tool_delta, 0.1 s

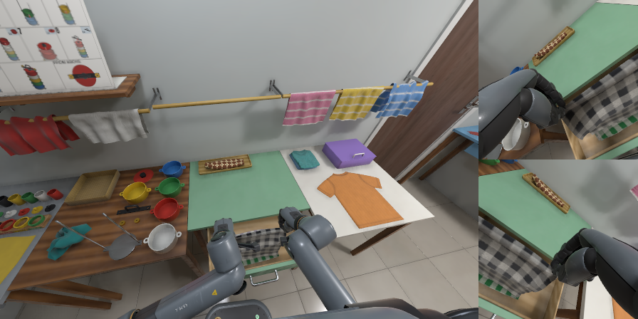R 178 646 269, 0 100 -3, -18 3 98, 0, tips 18 46 121, 24 55 124, 6 52 123, -14 43 56. L -41 649 230, 1 100 -4, 18 -4 -98, 0, tips 17 -42 121, 24 -56 124, 6 -53 122, -14 -43 56. Base. Head -6 45. Camera 1606, 0 70 71, 100 0 0

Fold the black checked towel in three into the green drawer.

R500509515498501500500t502516492i499488495m500492495r500500500 L500491514502501500500t503481491i499510496m500506497r500500500
